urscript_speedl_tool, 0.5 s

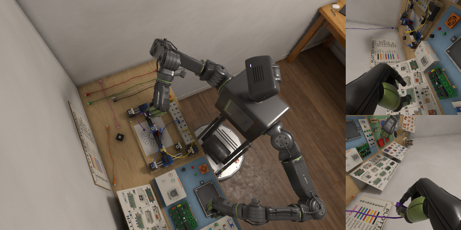R -65 883 371, -66 70 -29, 40 0 -92, 0, tips 16 36 124, 16 58 126, 7 45 63, -10 43 56, -22 41 51. L 208 1178 6, -51 75 -43, 64 0 -77, 12, tips 15 -28 125, 15 -66 126, 7 -43 74, -10 -40 66, -21 -39 60. Base. Camera 1424, 3 92 38, 100 -3 0

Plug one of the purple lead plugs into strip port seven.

speedl(in_tool([-0.012, 0.171, -0.010, -0.55, -0.10, -0.50]), a=5) # right
rq_move(255) # right
set_thumb([-0.002, -0.014, 0.006]) # right
set_index([-0.003, 0.014, 0.007]) # right
set_middle([0.000, 0.000, 0.000]) # right
set_ring([0.000, 0.000, 0.000]) # right
set_little([0.000, 0.000, 0.000]) # right
speedl(in_tool([0.000, 0.001, 0.001, 0.00, 0.00, 0.00]), a=5) # left
rq_move(224) # left
set_thumb([0.000, 0.000, 0.000]) # left
set_index([0.000, 0.000, 0.000]) # left
set_middle([0.000, 0.000, 0.000]) # left
set_ring([0.000, 0.000, 0.000]) # left
set_little([0.000, 0.000, 0.000]) # left
set_base([0.000, 0.000, 0.000])
